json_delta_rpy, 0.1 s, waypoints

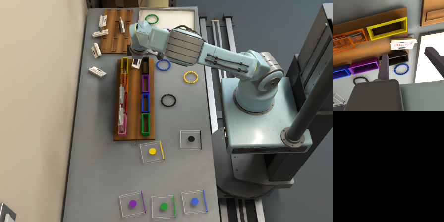R 540 -164 83, 18 -14 -97, 0 -99 14, 72. Base. Camera 442 833 1281, -2 -53 -85, -100 3 0

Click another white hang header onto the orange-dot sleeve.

{"arm": {"position": {"x": -9.0, "y": -10.1, "z": -29.0}, "rotation": {"roll": 1.6, "pitch": -3.2, "yaw": -12.5}}, "base": {"forward": -0.1, "left": -0.6, "turn_left": 0.0}}
